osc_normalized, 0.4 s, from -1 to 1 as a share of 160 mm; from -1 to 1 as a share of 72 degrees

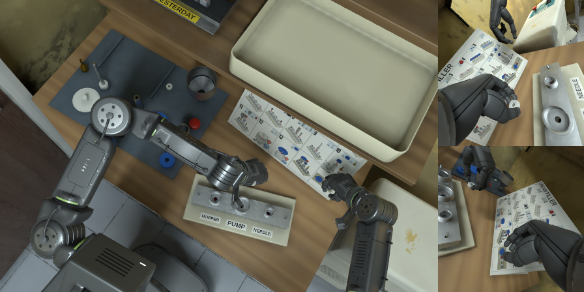R 601 -261 172, 0 0 -100, 51 86 0, 8, tips 12 29 104, 20 50 105, 5 50 105, -8 34 56, -18 32 50. L 500 -73 147, 0 1 -100, -84 54 1, 14, tips 13 -26 104, 19 -52 104, 5 -53 105, -9 -36 47, -18 -35 43. Base. Camera 182 -125 1251, 29 17 -94, 60 -79 5

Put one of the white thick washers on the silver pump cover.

[0.000, -0.002, -0.001, 0.000, 0.000, 0.000, 0.81, 0.000, 0.000, 0.000, 0.000, 0.000, 0.000, 0.000, 0.000, 0.000, 0.000, 0.000, 0.000, 0.000, 0.000, 0.000, -0.030, -0.600, -0.097, 0.000, 0.000, 0.000, 1.00, 0.000, 0.000, 0.000, 0.000, 0.000, 0.000, 0.000, 0.000, 0.000, 0.000, 0.000, 0.000, 0.000, 0.000, 0.000, 0.000, 0.000, 0.000]
